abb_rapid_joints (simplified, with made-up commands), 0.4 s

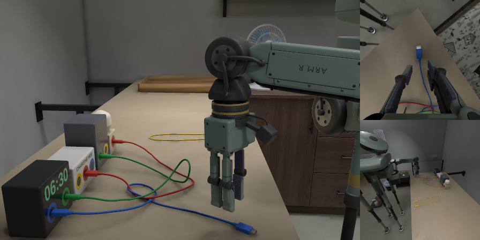R joints -104 105 74 121 70 98 -161, 513 261 63, -4 3 -100, 63 78 0, 36. Torso joints 561. Base. Camera 561 814 354, 8 -96 -26, -100 -8 0
MoveAbsJ [-104.2,105.4,74.3,120.7,69.8,97.8,-160.8], v10, fine, tool0;
g_MoveTo 36.0;
Set_torso [560.8];
Set_base [0.0,0.0,0.0];

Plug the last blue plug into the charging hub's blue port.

MoveAbsJ [-104.8,105.0,75.0,121.3,70.4,97.3,-161.2], v10, fine, tool0;
g_MoveTo 25.0;
